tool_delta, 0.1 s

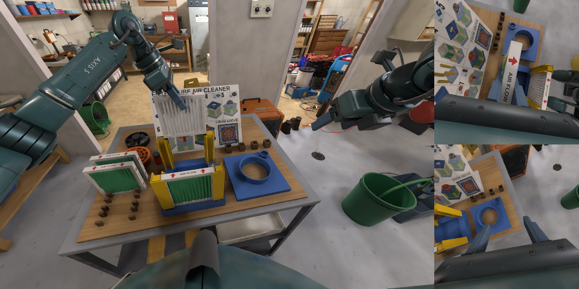R 292 221 328, -3 83 55, 100 -1 6, 70. L -109 220 445, 45 89 10, 20 1 -98, 20. Base. Head -4 41. Camera 549, 0 66 75, 100 0 0

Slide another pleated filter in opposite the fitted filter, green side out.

R500500500 L493500511500500500498 B500500500
